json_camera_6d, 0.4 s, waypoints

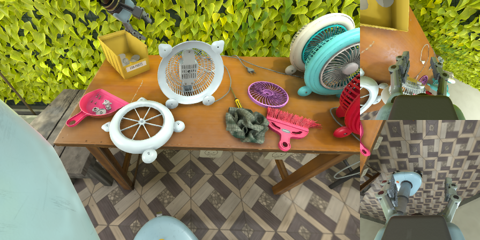R 489 137 249, 0 63 77, 68 56 -46, 104. L -136 -352 612, 43 3 90, 51 -83 -22, 51. Camera 476, 0 -63 -77
{"right": {"position": [0.489, 0.137, 0.249], "rotation": [0.729, -0.529, 0.434, 0.684, 0.563, -0.463], "gripper": 0.104}, "left": {"position": [-0.136, -0.352, 0.612], "rotation": [-0.744, -0.556, 0.369, 0.513, -0.830, -0.217], "gripper": 0.051}}

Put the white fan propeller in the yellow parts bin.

{"right": {"position": [0.489, 0.137, 0.249], "rotation": [0.729, -0.529, 0.434, 0.684, 0.564, -0.462], "gripper": 0.104}, "left": {"position": [-0.096, -0.332, 0.575], "rotation": [-0.380, -0.834, 0.401, 0.777, -0.522, -0.351], "gripper": 0.052}}
